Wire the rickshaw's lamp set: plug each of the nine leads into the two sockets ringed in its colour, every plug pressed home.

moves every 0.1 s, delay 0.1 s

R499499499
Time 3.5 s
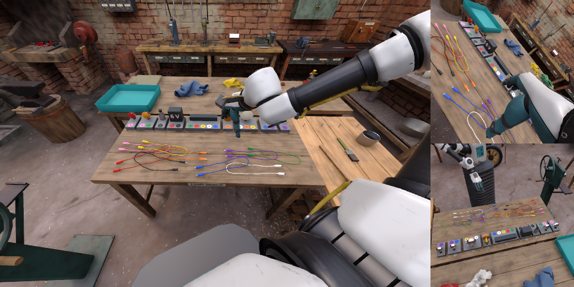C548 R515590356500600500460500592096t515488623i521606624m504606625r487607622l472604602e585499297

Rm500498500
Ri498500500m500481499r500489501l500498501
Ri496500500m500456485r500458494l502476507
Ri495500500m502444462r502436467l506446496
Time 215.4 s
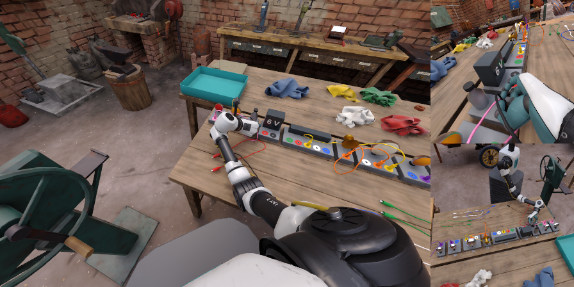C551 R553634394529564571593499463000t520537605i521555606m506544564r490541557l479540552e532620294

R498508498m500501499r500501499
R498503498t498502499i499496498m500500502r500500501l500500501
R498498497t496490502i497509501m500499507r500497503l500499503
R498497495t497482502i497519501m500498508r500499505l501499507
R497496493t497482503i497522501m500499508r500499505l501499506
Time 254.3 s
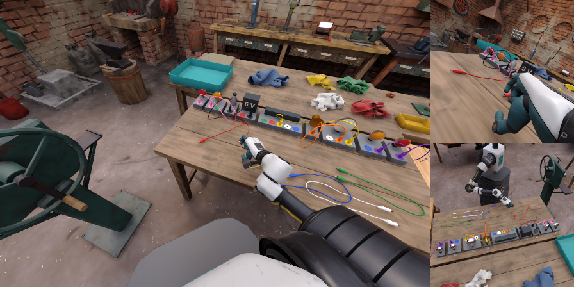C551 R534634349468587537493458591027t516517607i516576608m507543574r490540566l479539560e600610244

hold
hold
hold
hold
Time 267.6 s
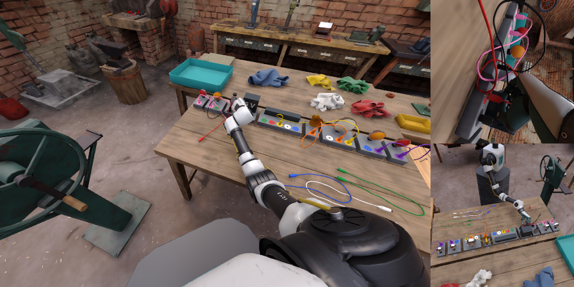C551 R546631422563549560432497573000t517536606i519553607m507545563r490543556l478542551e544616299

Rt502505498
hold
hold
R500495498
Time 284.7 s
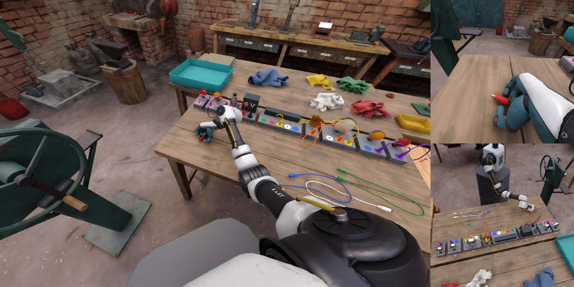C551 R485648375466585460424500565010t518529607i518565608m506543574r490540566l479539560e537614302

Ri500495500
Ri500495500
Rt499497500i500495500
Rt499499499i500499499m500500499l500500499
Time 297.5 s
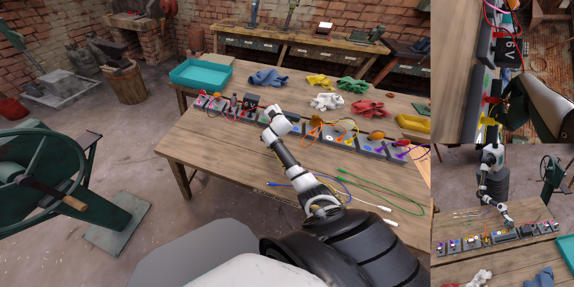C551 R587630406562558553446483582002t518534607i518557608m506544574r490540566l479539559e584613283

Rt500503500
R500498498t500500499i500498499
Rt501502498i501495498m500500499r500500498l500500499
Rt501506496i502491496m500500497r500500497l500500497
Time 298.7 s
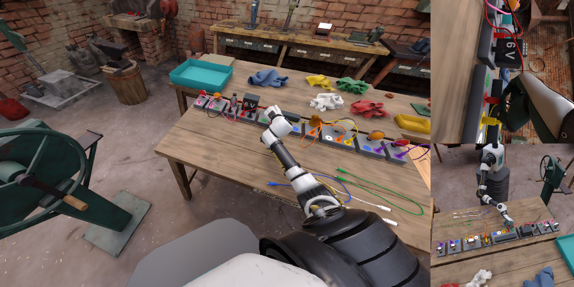C551 R587631407562557554445482582000t516537605i519555608m507544566r490540559l479540553e584613284

R503516497t502506498i502491496m500500497r500501498l500501498
R504516498t502507497i502490495r500501498
Rt502508497m500501498
Rr500501499l500501499
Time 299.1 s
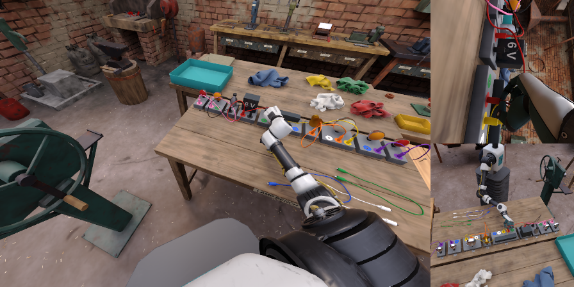C551 R587632407562557555445481581000t517538605i519556608m507544564r490541557l478541552e584613284

Rr500501499
hold
R503511498t502507497
R502505499t501501499i500497497m500500502r500500501l500499501
R501499500t499490503i498510500m500498507r500499503l501498505
R499497500t499481502i498519500m500499507r500498508l501497506
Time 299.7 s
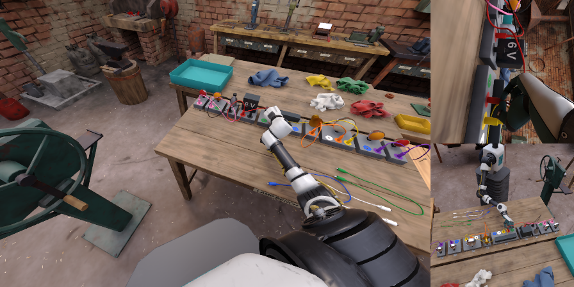C551 R587632406562558554446482582000t516538605i519556607m507545564r490542557l478542551e584613283

R496495498t499480503i498520501r500499506l501498507
R490492493t499487500m500500506r500499505l500499504
R485488489t500495499i499504499r500500504
R480483486r499500505l500500501
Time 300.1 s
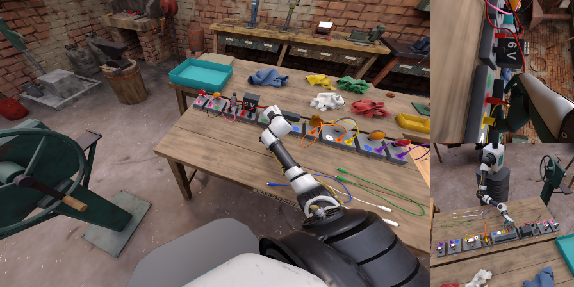C551 R585631405562558553446483582026t515519607i517576608m507543571r490540564l479539558e583613282

R476479484t501500500r499500505
R476480485r500500501
R478481487499500502500i500500501r500500498
R478479490497501507500
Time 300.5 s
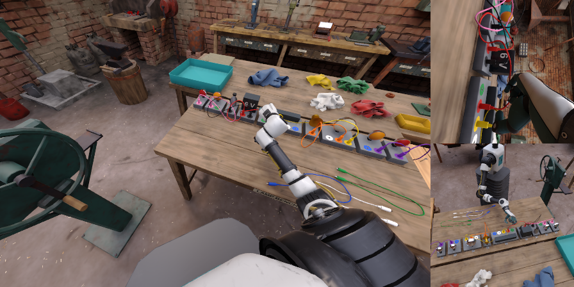C551 R576624400562558553446483582027t516518607i516576607m507543574r490540569l478539559e582615280

R478477493495503513500
R485482502492505520500
R495490510489506525500
R500494514487506528500
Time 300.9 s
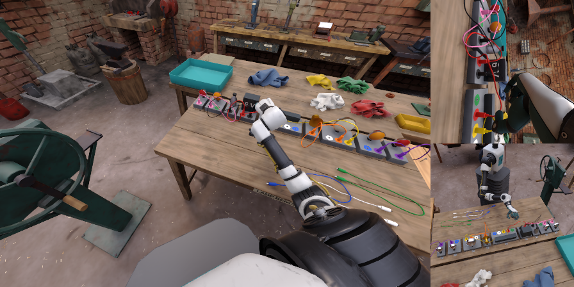C551 R568617398550574544454479586027t516518607i516576608m507543574r490540566l478539559e580612288

R500496513486506529500
R497495510486505530500
R494495507486505530500
R493494505486505530500
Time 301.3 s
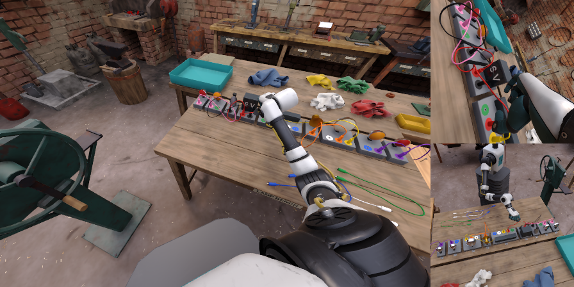C551 R567617402522594527468481593027t516518607i516576608m507543574r490540566l478539559e582605295

R492494503487505530500
R492493502487505529500
R491494501488505528500
R491493501490505525500
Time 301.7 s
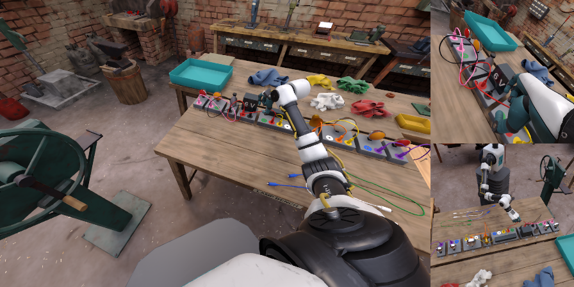C551 R562615403477597505483491598027t516518607i516576608m507543574r490540566l478539559e586595302

R493495501491505521500
R495497501494504516500
R496500500496502512500
R498500499498501507500
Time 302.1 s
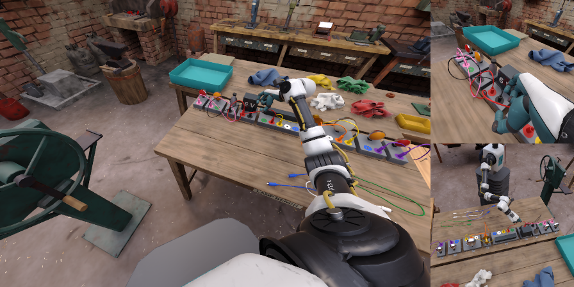C551 R558614404451587497491499600027t516518607i516576608m507543574r490540566l478539559e586593303

R499499498
hold
hold
B500500499
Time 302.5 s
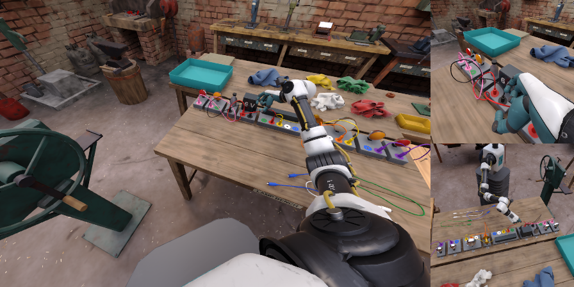C551 R558614404447585496491500600027t516518607i516576608m507543574r490540566l478539559e587593303

B497499492
B493496480
B488493465
B483491451
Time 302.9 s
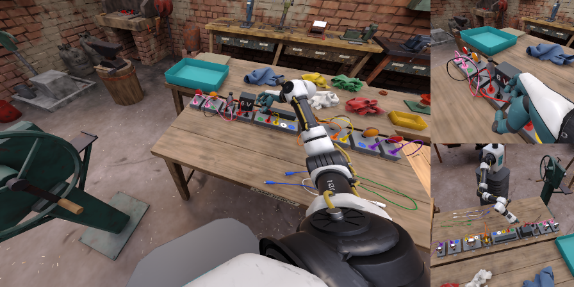C551 R558614403447585495491500600027t516518607i516576608m507543574r490540566l478539559e586593303

B478490439
B475489431
B474488426
B474487425
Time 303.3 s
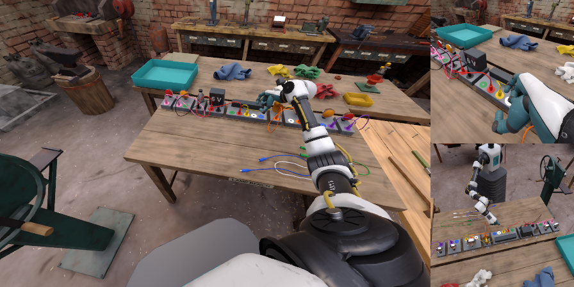C551 R558614403447585496491500600027t516518607i516576608m507543574r490540566l478539559e584593305

B474488426
B475489430
B478490437
B482491447
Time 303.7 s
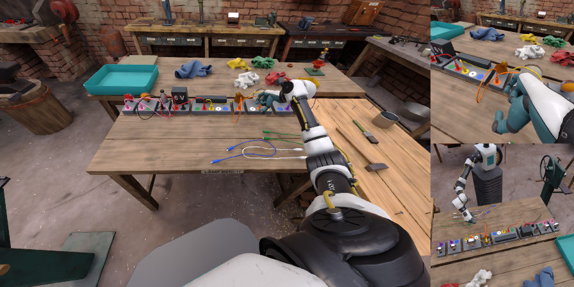C551 R557614404447585496491500600027t516518607i516576608m507543574r490540566l478539559e583593305

B487493462
B491495476
hold
hold
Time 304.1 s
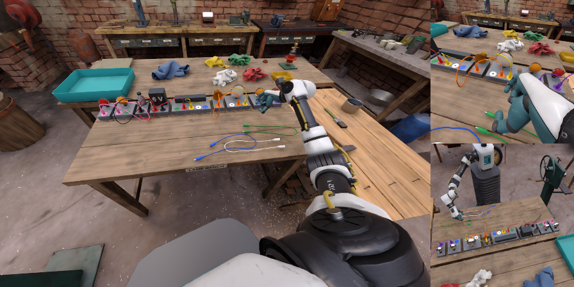C551 R557614404447585496491499600027t516518607i516576608m507543574r490540566l478539559e585593304

hold
hold
hold
hold
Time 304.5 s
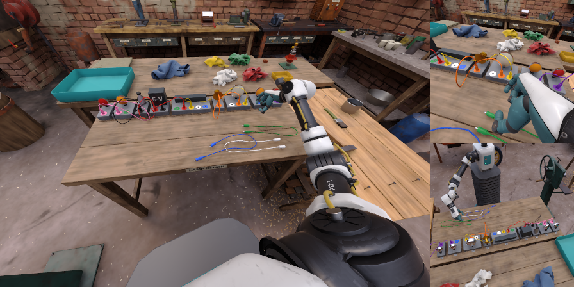C551 R558614404447585496491500600027t516518607i516576608m507543574r490540566l478539559e587593303

R500507498500501500500
R498517498500502500500
R497527497500504500500
R498530497500506500500
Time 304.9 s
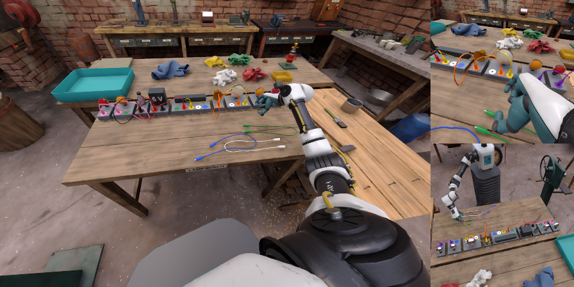C551 R557619404447585496493500600027t516518607i516576608m507543574r490540566l478539559e586594302

R499529497500505500500
R499525497500503500500
R499519497
R499513498
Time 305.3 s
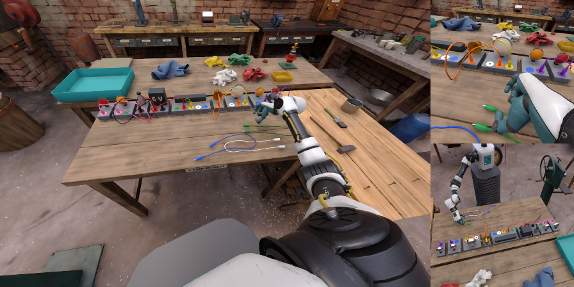C551 R557632403447585499499500600027t516518607i516576608m507543574r490540566l478539559e585600298

R499506498
hold
hold
hold
R493506499500501499500t501505500i501495500
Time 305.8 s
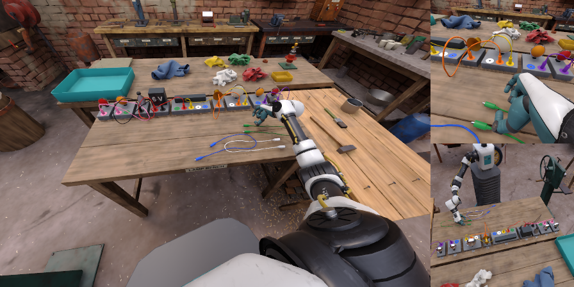C551 R557634403447585499499500600027t516518607i516576608m507543574r490540566l478539559e584601298

R486515500
R483521499500501499500i501495500
R486521499500502498500i500495500
R490518499i500495500
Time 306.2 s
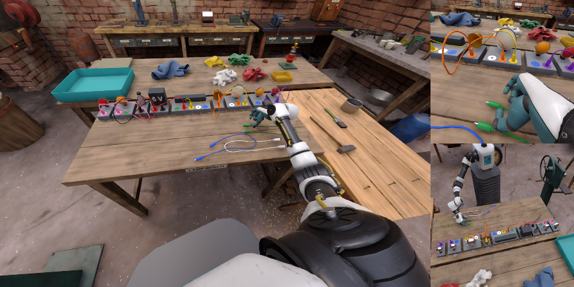C551 R552641403448585500500500600020t517522607i517571608m507543574r490540566l478539559e578606297

R493515499t500498500i500499500
R495510499t500503498i501495498m500500499r500500499
R497507498t500511496i502489495m500500497r500500497l501501498
R498506498t500517494i503483492
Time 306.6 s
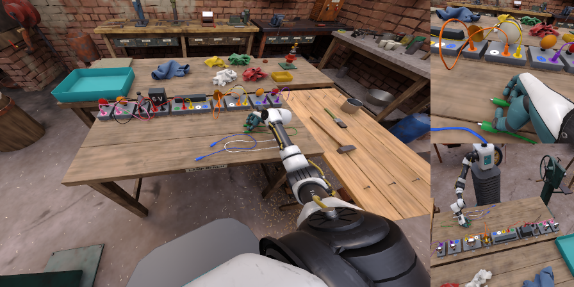C551 R550646404449586501501500600015t518524606i518566607m507543574r490540566l478539559e575608298

R499504498t500515495i502486494m500500497r500500497l501501497
Rt499495502i498509504m500500502r500500502l500500502
Rt499494503i498511505r500500502l500500502
Rt499492503i498512504l500499502
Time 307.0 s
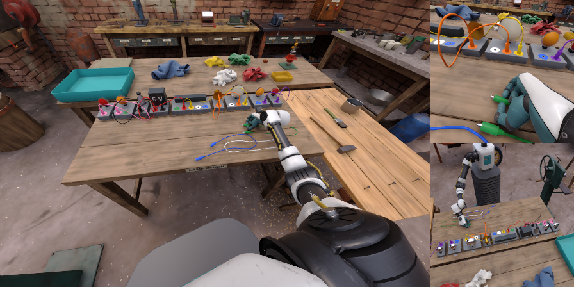C551 R549648403449586500501500600005t517532604i518561606m507543572r490540564l479540558e575608297

Rt500496502i499504501m499501502r500500501l500499501
Rt501500500i500501500
Ri500499499
Rt500505498i501495498m500500498r500501498l501501499
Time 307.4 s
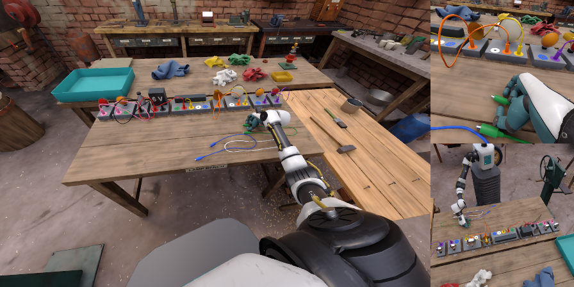C551 R549648404449586501501500600014t517527606i517568608m506544574r490540566l478539560e575608298

Rt500507497i501492497m500500497r500500497l501500497
Rt500508497i501492497m500500497r500500497l501501497
Rt500497501i500502501m500500502r500500502l500500501
Rm500500502r500500502l500500502
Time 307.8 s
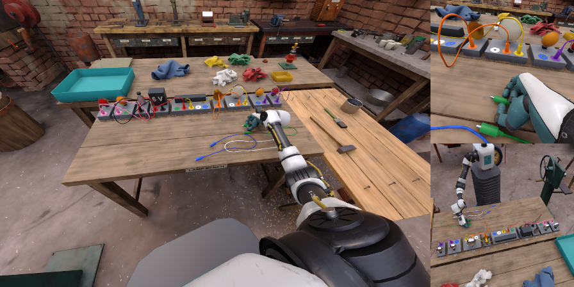C551 R549648403449586500501500600004t518534604i518561605m506544571r490540563l479539557e575608297

Rt500499503i500498503m500500503
Rt500502501i500496501r500500501l500500501
Rt500504500
Rt500504500i500495500
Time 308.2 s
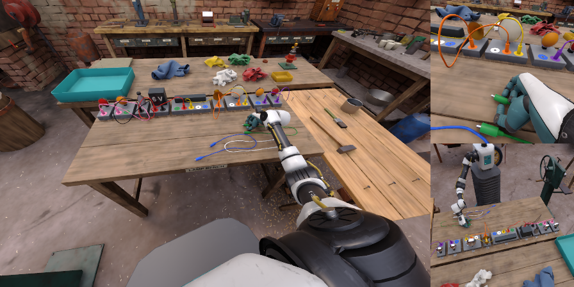C551 R549648403449586501501500600007t518531607i518562608m506543574r490540566l479539559e575608298

Ri501495500
Ri500499500
Rt500499499i500499499r500500499
Rt500501498i500496497m500500497r500500497l500500498
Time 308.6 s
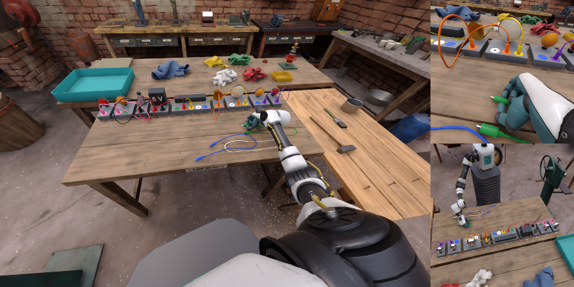C551 R549648404449586501501500600003t517534607i518559609m506543574r490540566l478539560e575608298

Rl501500497
Rt501504498i501496498m500500497r500500497
Rt500502499i500498499m500500497r500500497l501501498
Ri500498500m500500497l500500498
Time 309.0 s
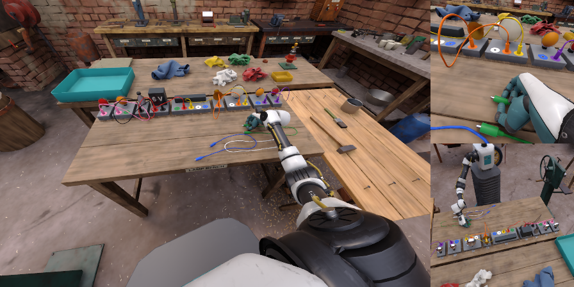C551 R549648403449586500501500600002t518533606i518558607m506543571r490540563l479539557e575608298

Rt500501500r500501498l500501498
R499496498t500502499i500497499
R499490497t500504498i501495498m500501498r500501498l500501498
R497482495502498498500i501494497m500500497r500501497l500501498
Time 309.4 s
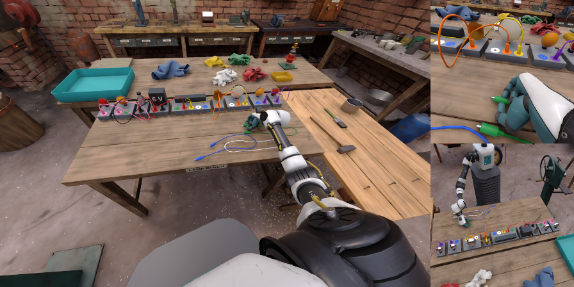C551 R549648403449586500501500600002t518534606i518559608m506543568r490541561l479540555e575608297

R492477489506495493500t500505498i501494497
R485477482510491487500i501494497m500500497r500501498l500501498
R480482474513487482500r500501498
R477487471515485479500t501507497i501493497m500501498
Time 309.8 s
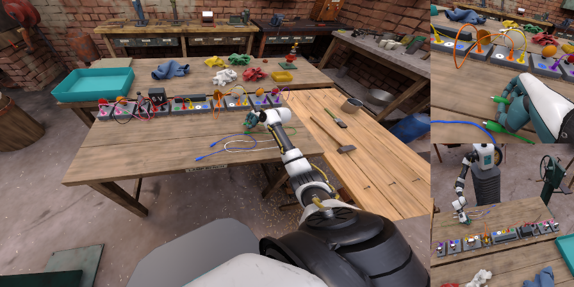C551 R547641399457590504495493600002t517534606i518558608m506544565r490542558l478541553e578609293

R477491472515485480500t501508496i501492496m500501499r499501499l500500499
R479492474514487482500t502509495i502491495
R482493477511489486500t501508497i501492496
R485494480507492490500t501505498i501494497m500500499r500501499
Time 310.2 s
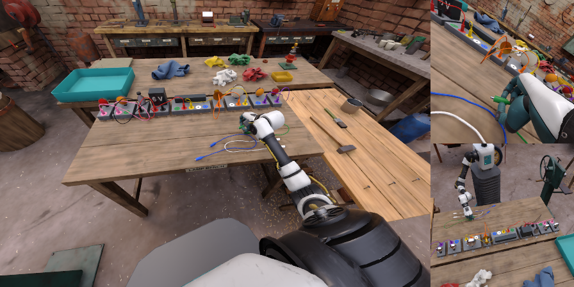C551 R539637389482597518471477593002t517534606i518558608m506545563r490543556l478542551e579616284

R491496488504496495500
hold
R500499499500500500500
R500498500
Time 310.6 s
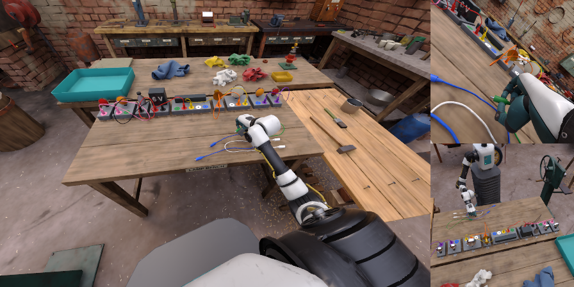C551 R536636384489596524462474589002t518534606i518558608m506545562r490543556l478542551e577619280

hold
hold
hold
B501502500
B505508500
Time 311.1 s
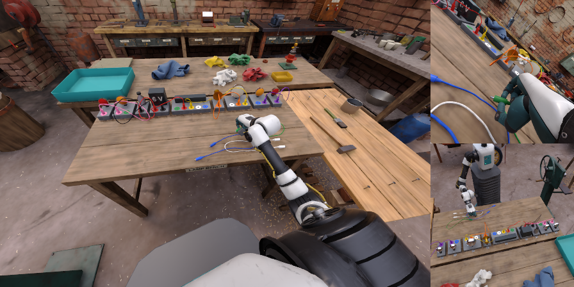C551 R536636384489597524462474589002t518534606i518558608m506545562r490543556l478542551e577618280

B512520501
B520532502
B527543502
B531550502
